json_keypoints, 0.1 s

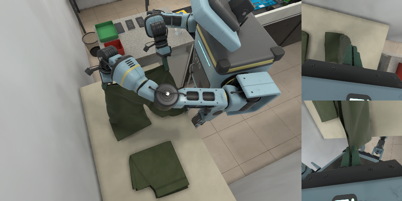R 271 -52 349, -14 52 -85, 16 -83 -53, 4. L 625 13 355, 36 7 -93, 20 -98 1, 2. Base. Camera 429 521 1041, -5 -48 -88, -99 16 -3
{"right": {"points": [287.6, -113.8, 450.9, 269.0, -42.0, 355.8, 273.0, -61.8, 343.1]}, "left": {"points": [581.3, 4.8, 466.6, 627.2, 2.4, 355.2, 622.7, 24.0, 355.1]}, "base": [0.0, 0.0, 0.000]}

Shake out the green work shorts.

{"right": {"points": [287.7, -113.8, 457.9, 268.9, -41.1, 363.4, 273.1, -62.6, 349.6]}, "left": {"points": [580.5, 6.0, 475.4, 627.3, 1.5, 364.3, 622.4, 25.1, 363.9]}, "base": [0.0, 0.1, 0.000]}
